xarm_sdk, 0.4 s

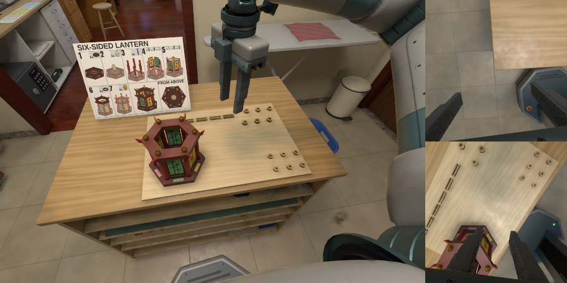R 491 -160 273, 1 0 -100, -95 -30 -1, 50. L 409 443 229, 0 0 -100, 0 -100 0, 128. Base. Head -14 50. Camera 128 -18 580, 62 -16 -77, -25 -97 0
right.set_servo_cartesian([491.3, -160.5, 272.9, -179.6, 0.1, -72.5])
right.set_gripper_position(329)
left.set_servo_cartesian([408.8, 443.0, 228.8, 179.9, 0.1, 0.1])
left.set_gripper_position(850)
base.move(0.0, 0.0, 0.0)
head.move(-14.3, 50.3)

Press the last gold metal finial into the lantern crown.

right.set_servo_cartesian([489.5, -171.2, 276.3, -179.9, -0.1, -72.5])
left.set_servo_cartesian([409.0, 443.0, 228.5, 180.0, 0.0, 0.1])
base.move(0.0, 0.1, 0.0)
